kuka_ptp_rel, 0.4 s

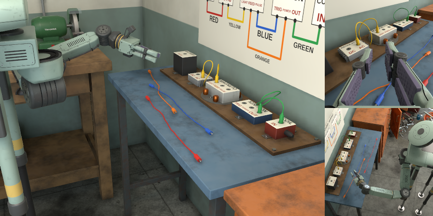R joints -105 82 75 98 35 59 61, 678 288 144, 72 -64 -26, -67 -74 -1, 23. Torso joints 590. Base. Camera 235 -1085 542, 30 86 -41, 94 -33 -1

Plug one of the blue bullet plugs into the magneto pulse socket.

PTP_REL {A1 5.56, A2 5.75, A3 -1.20, A4 -10.78, A5 -0.08, A6 17.42, A7 6.36}
